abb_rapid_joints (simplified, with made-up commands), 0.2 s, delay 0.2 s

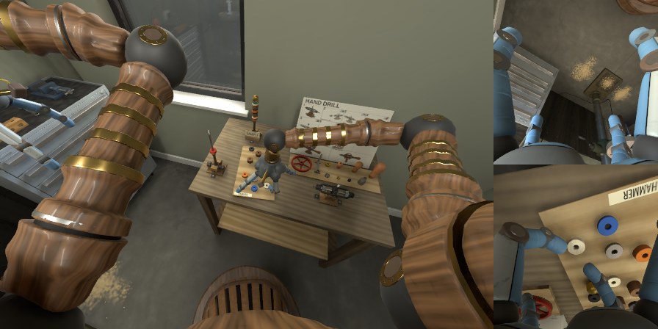R joints 46 83 -110 120 74 -77 62, 552 -155 43, 0 0 -100, 97 26 0, 43, tips 0 -31 163, 146 0 157, 0 31 163, -140 0 163. L joints -21 103 70 116 -107 -101 -43, 490 532 427, 5 1 -100, -56 -83 -4, 195, tips 0 110 179, 110 0 179, 0 -110 179, -110 0 179. Torso joints 303. Camera 113 -8 761, 61 -7 -79, -10 -99 0
T_ROB_R: MoveAbsJ [46.1,83.3,-109.6,119.7,73.6,-76.8,62.0], v10, fine, tool0;
T_ROB_R: g_MoveTo 42.5;
T_ROB_R: Set_thumb [0.0,-31.1,162.8];
T_ROB_R: Set_index [146.3,0.0,157.2];
T_ROB_R: Set_middle [0.0,31.0,163.2];
T_ROB_R: Set_ring [-139.8,-0.2,162.9];
T_ROB_L: MoveAbsJ [-20.5,103.4,70.4,116.0,-107.5,-101.0,-43.5], v10, fine, tool0;
T_ROB_L: g_MoveTo 195.4;
T_ROB_L: Set_thumb [0.0,109.8,178.8];
T_ROB_L: Set_index [109.9,0.0,178.8];
T_ROB_L: Set_middle [0.0,-109.9,178.8];
T_ROB_L: Set_ring [-109.9,0.0,178.8];
Set_torso [302.9];

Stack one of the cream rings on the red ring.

T_ROB_R: MoveAbsJ [46.0,82.1,-110.7,118.8,72.2,-76.2,61.8], v80, fine, tool0;
T_ROB_R: g_MoveTo 31.1;
T_ROB_R: Set_thumb [0.0,-26.1,162.8];
T_ROB_R: Set_index [146.2,0.0,157.2];
T_ROB_R: Set_middle [0.0,25.0,163.2];
T_ROB_R: Set_ring [-145.5,-0.2,157.2];
